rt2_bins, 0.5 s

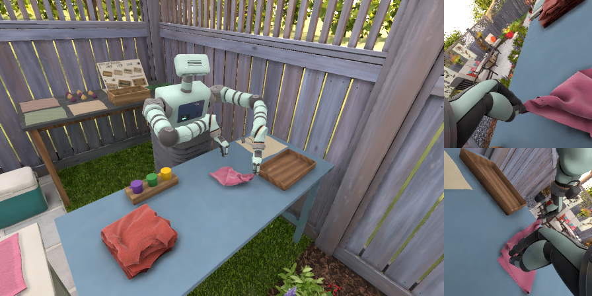R 453 5 82, 0 0 -100, 99 13 0, 0, tips 12 35 103, 20 45 106, 2 45 106. L 683 11 95, 0 0 -100, -74 68 -1, 0, tips 9 -45 100, 15 -40 103, 2 -46 106. Base. Camera 1219 -703 775, -63 57 -53, 65 76 4

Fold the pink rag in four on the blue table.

0 126 123 132 129 127 133 153 129 121 128 127 136 127 128 135 127 114 131 167 129 129 128 255 128 128 128 128 128 128 128 128 128 128 128 128
